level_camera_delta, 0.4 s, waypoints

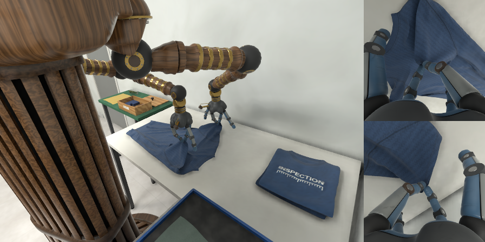R 209 628 1138, 10 99 10, 70 -14 70, 0, tips 0 -8 180, 115 0 177, 0 11 180, -127 0 173. L -40 583 878, 1 100 0, -85 1 -53, 0, tips 0 7 179, 115 0 177, -1 -10 181, -115 0 177. Base. Camera 694, -4 47 88, 100 8 0

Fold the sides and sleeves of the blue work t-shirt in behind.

R499501500499500501500t500527481i501500500m500463473r497500498 L514485532500489501501t500475483i500500500m501539470r499500499 B500500500
